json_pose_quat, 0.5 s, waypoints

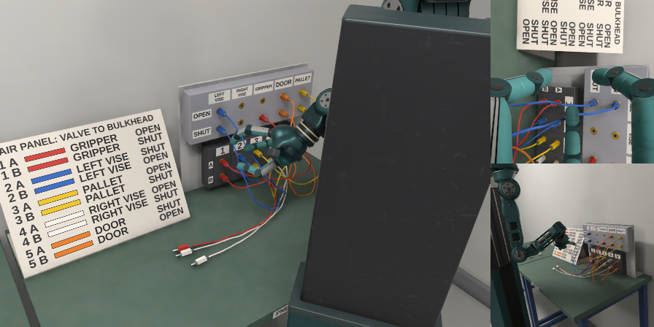R 235 320 223, 7 92 -39, 70 24 68, 54, tips 0 -35 153, 31 18 153, -31 18 152. Base. Camera -675 63 739, 83 23 -50, 29 -96 5
{"arm": {"position": [0.235, 0.320, 0.223], "rotation": [0.182, -0.331, -0.765, -0.521], "gripper": 0.054, "thumb": [0.000, -0.035, 0.153], "index": [0.031, 0.018, 0.153], "middle": [-0.031, 0.018, 0.152]}, "base": [0.000, 0.000, 0.000]}

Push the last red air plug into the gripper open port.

{"arm": {"position": [0.106, 0.382, 0.107], "rotation": [0.347, -0.166, -0.856, -0.346], "index": [0.031, 0.017, 0.153], "middle": [-0.031, 0.017, 0.152]}}
